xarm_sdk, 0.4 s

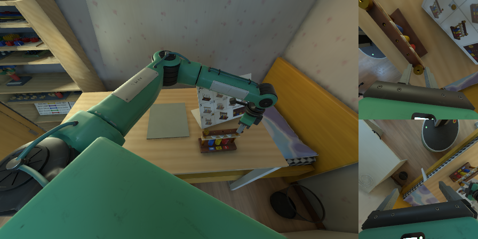R 375 -419 463, 0 0 -100, 0 100 0, 110. L 569 -88 166, 0 0 -100, 97 -23 0, 34. Base. Head 27 51. Camera 123 32 661, 56 29 -78, 45 -89 0
right.set_servo_cartesian([375.1, -418.6, 463.0, 179.9, -0.1, -180.0])
right.set_gripper_position(850)
left.set_servo_cartesian([569.1, -87.8, 166.0, -180.0, -0.2, 76.9])
left.set_gripper_position(263)
base.move(0.0, 0.0, 0.0)
head.move(26.9, 50.9)

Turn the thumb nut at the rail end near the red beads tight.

right.set_servo_cartesian([374.9, -418.6, 463.2, 179.9, -0.1, -180.0])
left.set_servo_cartesian([569.6, -88.6, 166.4, -180.4, -0.4, 125.2])
base.move(-0.1, 0.1, 0.0)
head.move(26.7, 50.9)
